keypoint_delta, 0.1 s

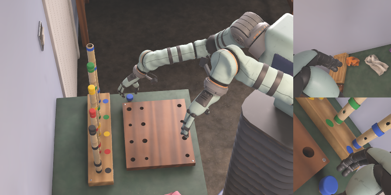R -91 1643 1395, 0 100 0, -97 0 -25, 44, tips 12 11 105, 20 68 106, 6 68 105. L 128 1071 803, 0 100 0, 69 0 73, 81, tips 13 10 103, 18 -89 104, 3 -90 105. Base. Camera 1668, -1 77 64, 100 1 0

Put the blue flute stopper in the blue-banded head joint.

R500502499495500500504500502t500503500i500498500m500498500 L500500500500500500500500500 B500500500
